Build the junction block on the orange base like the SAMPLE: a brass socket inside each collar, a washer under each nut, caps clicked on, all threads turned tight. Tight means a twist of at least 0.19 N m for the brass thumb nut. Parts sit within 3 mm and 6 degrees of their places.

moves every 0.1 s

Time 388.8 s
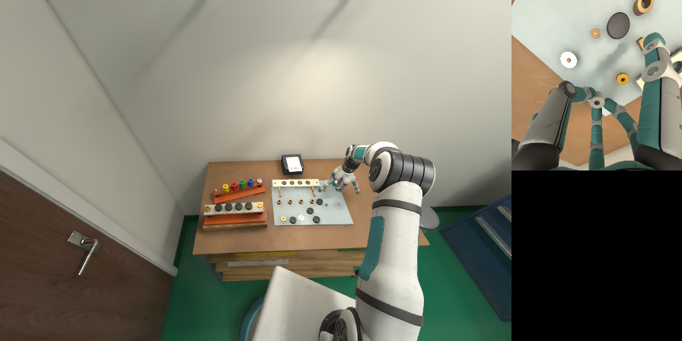C549 R606703399500600501506499600019t500483645i597469641m511515645r490514645l400468640e579582319

R454468497499498500500i495502503
R450477497i495502502l503501502
R448487497500498501500
R448495497500497501500
R448498497500497500500
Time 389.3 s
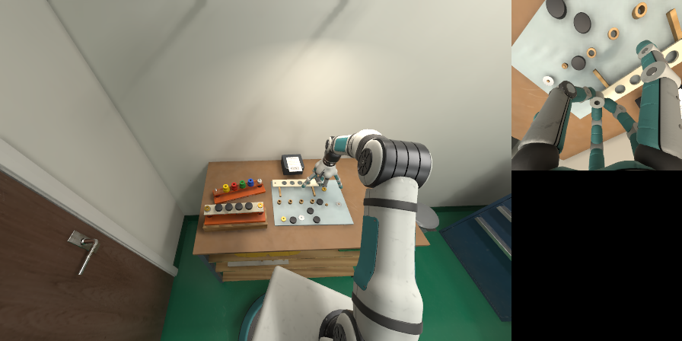C549 R579693398500600500502500600019t500483645i590471645m511515645r490514645l403469642e565571316

R447499497500497500500
R447499497500497501500
R448499497500496501500
R449499496500496500500
R448499497500496500500
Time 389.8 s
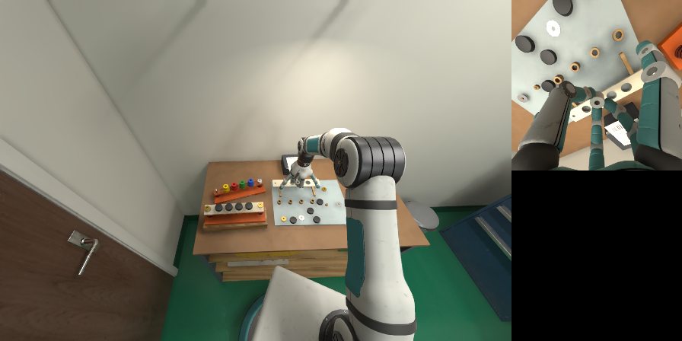C549 R550693397501600500495500600019t500483645i589471645m511515645r490514645l403469642e552568315

R448499497500495501500
R448499497500495501500
R448498497500495501500
R448499497500495500500
R448499497500495500500
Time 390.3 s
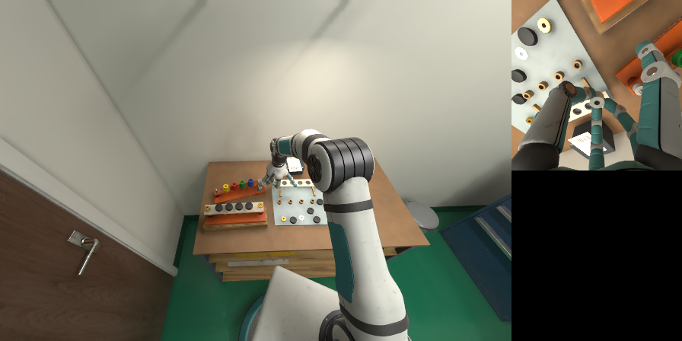C549 R521693396501600500486500599019t500483645i589471645m511515645r490514645l403469642e538570315

R448499496500495501500
R448498497501496501500
R449499497500496501500
R448498497500496500500
R448499497500497500500
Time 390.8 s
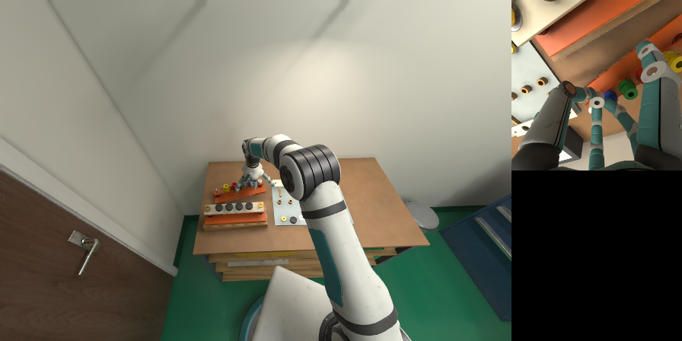C549 R495693395500600500479501598019t500483645i589471645m511515645r490514645l403469642e525576315

R448499497500497501500
R449499496500497501500
R448498496
R448498497501498500500
R452499497
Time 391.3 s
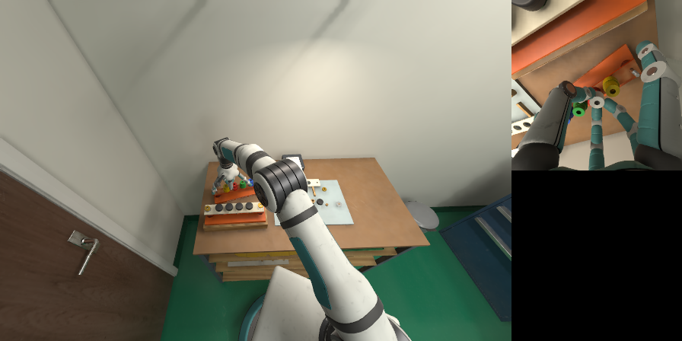C549 R463693394501600500473500596019t500483645i589471645m511515645r490514645l403469642e511587314

R457500497500499501500
R466501498500499501500
R476503498
R487505498
R496506498
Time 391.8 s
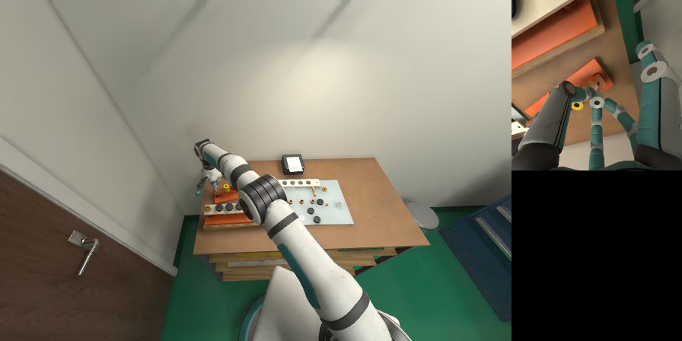C549 R446695393500600500472501596019t500483645i590471645m511515645r490514645l403469642e504601314

R500504499
hold
hold
R501499498
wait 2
R501502498
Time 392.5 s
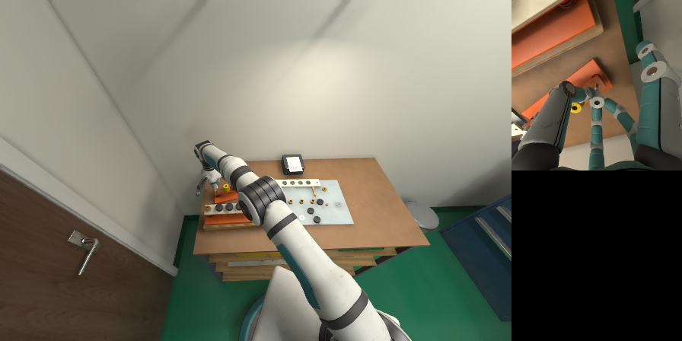C549 R446696393500600500472500596019t500483645i589471645m511515645r490514645l403469642e503602314

R502505497
R502506497
R501505498
R501505499
R501506498
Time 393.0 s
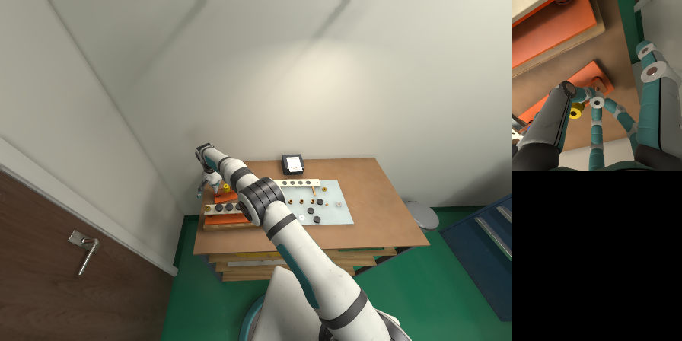C549 R446700393500600500472500596019t500483645i589471645m511515645r490514645l403469642e503603314

R501508498t500508496m495493496r505492495
R501509498
R501510498
R501510498
R501509498
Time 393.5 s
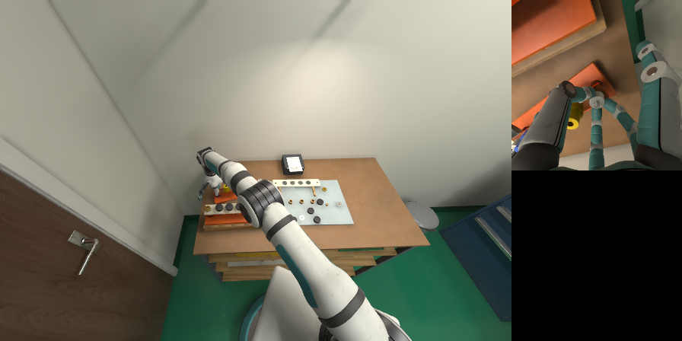C549 R446706393500600500472500596019t500483645i589471645m511515645r490514645l403469642e503607315

R501505498
hold
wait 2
Rt500505498m497497498r502496498
R501498498t500499500m500499500r500499500
Rm500501500r500501500
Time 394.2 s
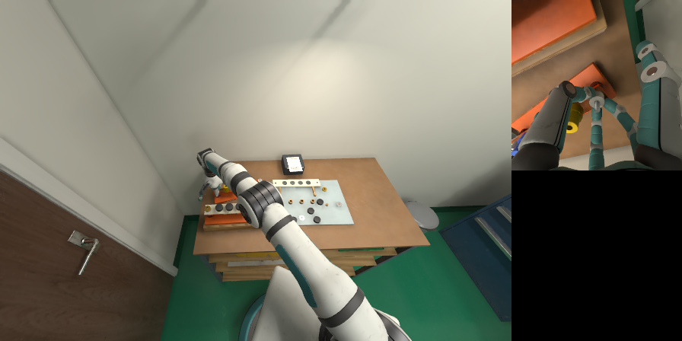C549 R446707393500600500472500596020t500482645i589471645m511515645r489514645l403469642e503608315

R501498498m501500500
Rt500499499m501501499r500501499
R500497498t500498500i502499499m501501500r499501500l499500499
R500496498t500494500i503499499m503504500r496504500l498499499
R501494498t500490501i513496493m505508501r494508501l491497494
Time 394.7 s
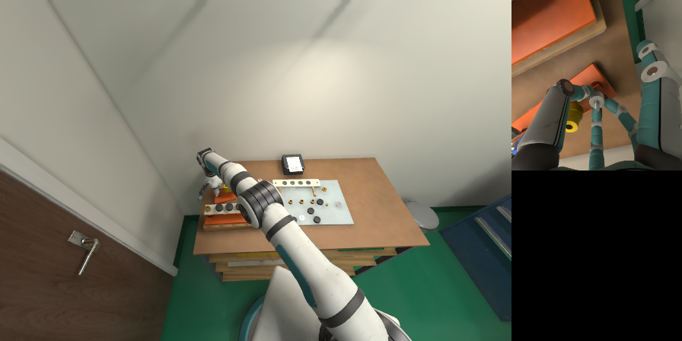C549 R446707393500600500472500596024t500480645i590471644m512517645r488516645l403469642e503608315

R501490498t500488501i516495490m507510501r492510501l491497493
R502484499t500487501i515495490m508511501r492511501l491497492
R508477499t500488501i511496492m508511501r492510501l492498494
R515473500i507497494m505507501l494498495
R526480501500501500500m503504500r497504500
